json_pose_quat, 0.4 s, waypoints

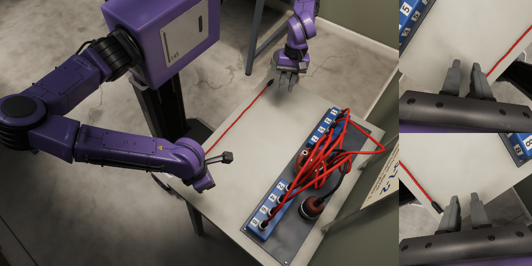R 452 -260 118, 11 23 -97, 92 -40 1, 21. L 425 175 135, 15 -21 -97, -85 -53 -2, 21. Base. Camera 645 -455 867, -37 34 -86, 73 69 -4
{"right": {"position": [0.452, -0.260, 0.118], "rotation": [0.066, -0.829, -0.544, -0.111], "gripper": 0.021}, "left": {"position": [0.425, 0.175, 0.135], "rotation": [0.055, 0.866, -0.484, 0.116], "gripper": 0.021}, "base": [0.000, 0.000, 0.000]}

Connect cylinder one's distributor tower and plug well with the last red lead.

{"right": {"position": [0.382, -0.244, 0.088], "rotation": [-0.104, -0.717, -0.682, 0.102]}, "left": {"position": [0.348, 0.226, 0.095], "rotation": [-0.095, 0.752, -0.642, -0.112]}}
